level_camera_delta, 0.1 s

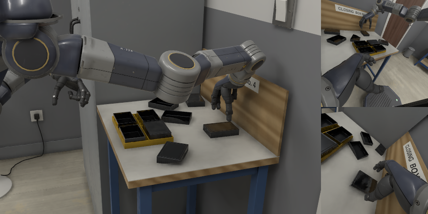R 204 438 1082, 0 100 0, -26 0 97, 84, tips 15 -3 124, 24 96 125, 7 96 125, -10 40 66, -21 39 60. L -307 433 1144, 0 62 -78, -100 0 -1, 77, tips 15 -1 124, 24 -92 125, 6 -92 125, -10 -40 66, -21 -39 60. Base. Camera 514, 0 37 93, 100 -1 0

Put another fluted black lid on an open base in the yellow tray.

R500500500500499500499t500500500i500500500m500500500l500500500 L500500500500500500501t500501500i500500500m500500500r500500499l500500500 B500500500
